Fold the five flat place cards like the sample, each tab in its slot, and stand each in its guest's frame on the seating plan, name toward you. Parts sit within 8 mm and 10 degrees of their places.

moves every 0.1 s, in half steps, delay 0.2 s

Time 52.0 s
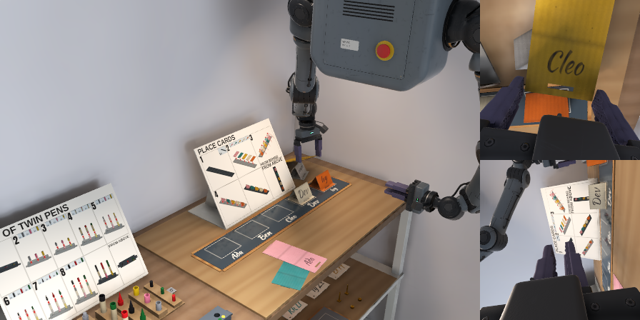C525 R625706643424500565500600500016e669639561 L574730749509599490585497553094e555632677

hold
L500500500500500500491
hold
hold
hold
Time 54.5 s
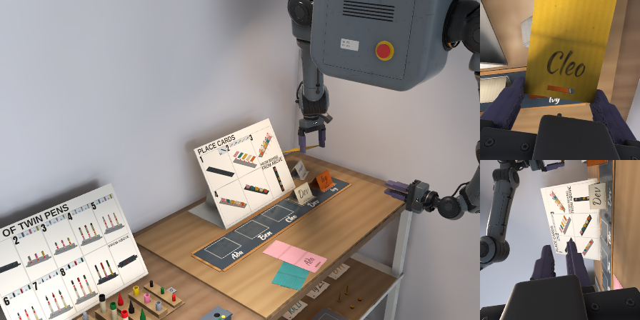C525 R625706643424500565500600500020e669639561 L577715744509599491585497552089e562638661

L531470378501532501500
L524478374501536501500
L518484371503538500500
L515488372503540500500
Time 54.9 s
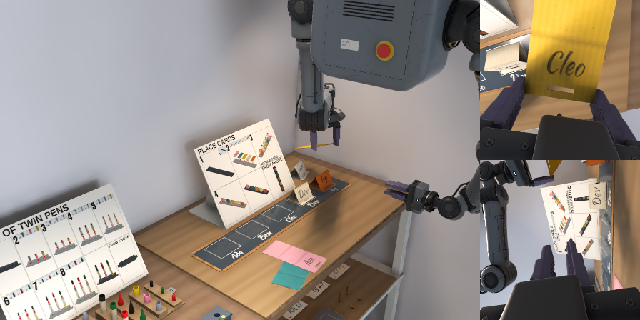C525 R625706643424500565500600500020e669639561 L585705723507599492592497539089e557642637

L511490373503540500500
L507492375503538500500
L501496375503538500500
L500498377503538500500
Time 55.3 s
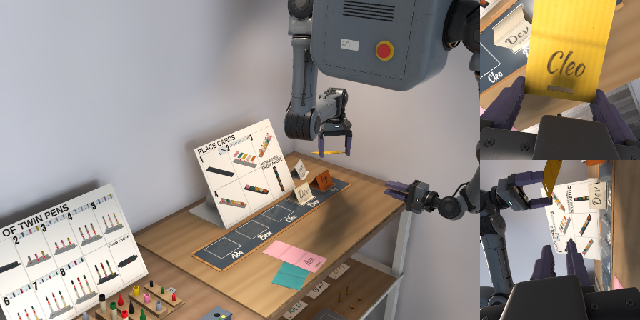C525 R625706643424500565500600500020e669639561 L589701691504600493600496508089e545640615

L497498380503540500500
L493500381503540500500
L490500379503538500500
R497502500499500501500 L488502382503538500500
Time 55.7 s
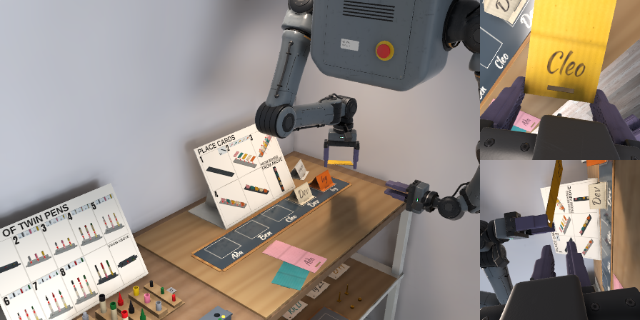C525 R625706643424500565500600500020e669639561 L590700664502600496598497478089e523632606

R491506498493500505500 L484502395503540500500
R480510501485500514500 L482502409503538500500
R464516508474500523500 L480504426500530500500
R454514518470500524500 L483504447500522500500
